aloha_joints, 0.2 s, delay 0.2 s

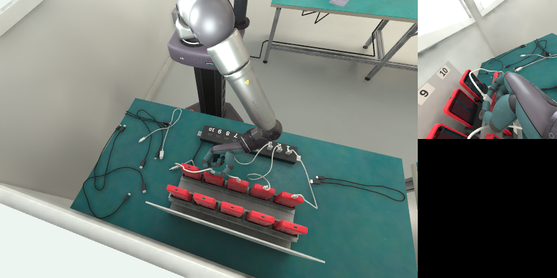R joints -30 66 24 85 -93 91 -134, 578 218 148, 91 -14 -39, -16 -99 -2, 0, tips 20 36 105, 19 56 108, 6 46 63, -11 43 56, -22 41 51. Torso joints 742. Base. Camera 738 291 754, -42 -18 -89, -29 96 -6
[-0.525, 1.154, 0.411, 1.488, -1.617, 1.596, -2.339, 0.00, 0.020, 0.036, 0.105, 0.019, 0.056, 0.108, 0.006, 0.046, 0.063, -0.011, 0.043, 0.056, -0.022, 0.041, 0.051, 0.742, 0.000, 0.000, 0.000]

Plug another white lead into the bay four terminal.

[-0.522, 1.146, 0.415, 1.497, -1.618, 1.598, -2.339, 0.00, 0.021, 0.052, 0.096, 0.022, 0.040, 0.097, 0.006, 0.046, 0.062, -0.011, 0.043, 0.056, -0.022, 0.041, 0.051, 0.742, 0.000, 0.000, 0.000]
